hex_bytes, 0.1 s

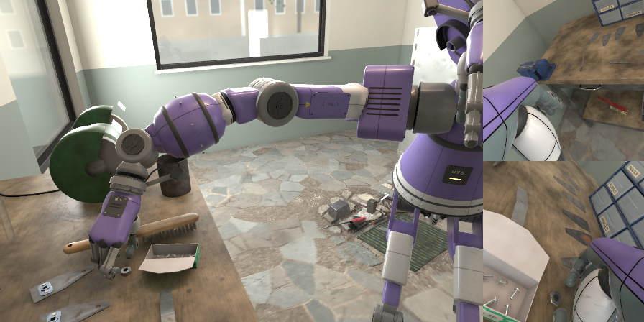R -244 378 441, -16 99 0, -15 -3 -99, 20, tips 17 22 106, 17 69 108, 6 44 74, -10 40 66. L 305 126 399, 0 100 0, 45 0 89, 96, tips 15 12 123, 21 -106 124, 4 -106 125, -13 -107 122. Camera 1291, -2 37 93, 100 6 0

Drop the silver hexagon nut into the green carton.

811800831800800800DF27FF8147ED8107BA7E38008027E58008007F4800800800800800800000800800800800800800800800800800800800
